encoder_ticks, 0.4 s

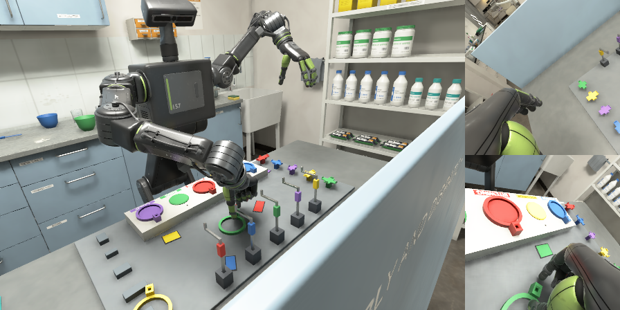R joints 82 25 -93 50 127 -87 -102, 531 -148 31, -2 2 -100, -55 84 3, 18, tips 15 23 124, 15 70 126, 6 44 74, -10 40 66, -21 39 60. L joints -7 129 28 123 103 -57 53, 415 258 300, 0 0 -100, -100 0 0, 96, tips 15 12 123, 21 -106 124, 4 -106 125, -13 -107 122, -28 -104 102. Torso joints 438. Base. Camera 961 -511 423, -70 59 -39, 66 75 -6
2982,2334,985,2615,3494,1052,885,18,15,23,124,15,70,126,6,44,74,-10,40,66,-21,39,60,1970,3515,2367,3450,3218,1395,2653,96,15,12,123,21,-106,124,4,-106,125,-13,-107,122,-28,-104,102,438,0,0,2048

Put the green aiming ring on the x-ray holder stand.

2979,2335,985,2617,3492,1056,883,10,15,29,124,15,63,126,6,44,74,-10,40,65,-21,39,60,1970,3515,2367,3449,3219,1395,2653,96,15,12,123,21,-106,124,4,-106,125,-13,-107,122,-28,-104,102,438,0,0,2048
